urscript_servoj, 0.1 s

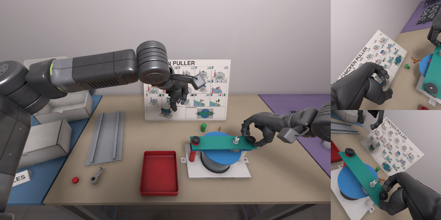R joints 93 79 -89 128 -106 56 -151, 409 -266 151, 5 3 -100, 91 42 6, 31, tips 15 24 124, 24 70 125, 6 70 125, -10 42 60, -21 40 55. L joints 101 27 -84 107 68 -75 58, 474 -5 231, 5 -2 -100, -90 44 -5, 28, tips 16 -27 123, 24 -70 125, 6 -70 125, -10 -40 65, -21 -39 59. Torso joints 326. Base. Camera 86 6 546, 75 6 -66, 8 -100 0
servoj([1.6160, 1.3847, -1.5456, 2.2339, -1.8537, 0.9732, -2.6318]) # right
rq_move(173) # right
set_thumb([0.015, 0.024, 0.124]) # right
set_index([0.024, 0.070, 0.125]) # right
set_middle([0.006, 0.070, 0.125]) # right
set_ring([-0.010, 0.042, 0.060]) # right
set_little([-0.021, 0.040, 0.055]) # right
servoj([1.7596, 0.4661, -1.4698, 1.8675, 1.1847, -1.3041, 1.0113]) # left
rq_move(180) # left
set_thumb([0.016, -0.027, 0.123]) # left
set_index([0.024, -0.070, 0.125]) # left
set_middle([0.006, -0.070, 0.125]) # left
set_ring([-0.010, -0.040, 0.065]) # left
set_little([-0.021, -0.039, 0.059]) # left
set_torso([0.326])
set_base([0.000, 0.000, 0.0000])

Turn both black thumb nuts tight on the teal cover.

servoj([1.6155, 1.3851, -1.5459, 2.2344, -1.8549, 0.9734, -2.6301]) # right
rq_move(172) # right
set_index([0.024, 0.071, 0.125]) # right
set_ring([-0.010, 0.042, 0.061]) # right
set_little([-0.021, 0.040, 0.056]) # right
servoj([1.7552, 0.3419, -1.5063, 1.9598, 1.0902, -1.4256, 1.3048]) # left
rq_move(158) # left
set_thumb([0.015, -0.021, 0.124]) # left
set_index([0.024, -0.072, 0.125]) # left
set_middle([0.006, -0.073, 0.125]) # left
set_ring([-0.010, -0.040, 0.066]) # left
set_base([0.000, 0.000, 0.0002])
